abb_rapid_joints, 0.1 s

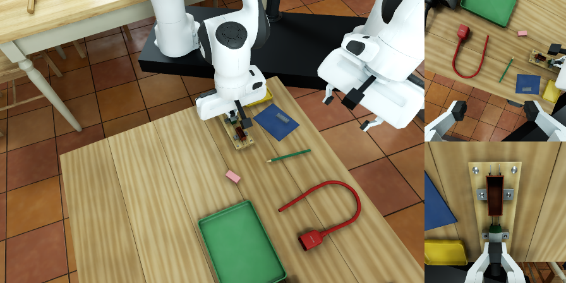R joints 57 14 -18 144 11 23 -4, 431 -79 51, 0 0 -100, 55 -84 0, 0. L joints -87 42 103 145 -56 33 -158, 523 186 231, 30 -30 -91, -57 -82 8, 80. Camera 936 -2 737, -50 -14 -86, -19 98 -6
T_ROB_R: MoveAbsJ [57.1,14.3,-18.1,143.9,11.5,22.8,-4.4], vmax, fine, tool0;
T_ROB_R: g_MoveTo 0.0;
T_ROB_L: MoveAbsJ [-87.4,42.0,102.7,145.4,-55.9,33.4,-157.9], vmax, fine, tool0;
T_ROB_L: g_MoveTo 80.0;

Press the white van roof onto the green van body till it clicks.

T_ROB_R: MoveAbsJ [57.5,12.7,-18.9,144.4,10.1,23.7,-3.4], vmax, fine, tool0;
T_ROB_R: g_MoveTo 0.3;
T_ROB_L: MoveAbsJ [-87.5,42.0,102.8,145.5,-55.9,33.4,-157.8], vmax, fine, tool0;
